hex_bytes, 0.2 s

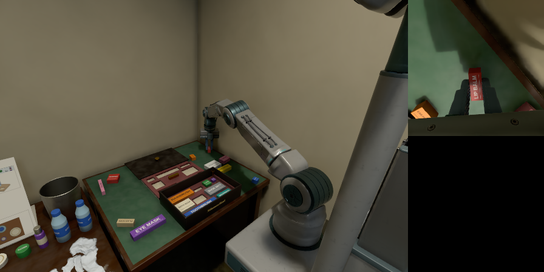R 41 597 1150, 0 100 0, 100 0 6, 17. Base. Camera 638, 1 41 91, 100 -2 0

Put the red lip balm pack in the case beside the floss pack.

6CB7B766F8048058E2E8E800800800
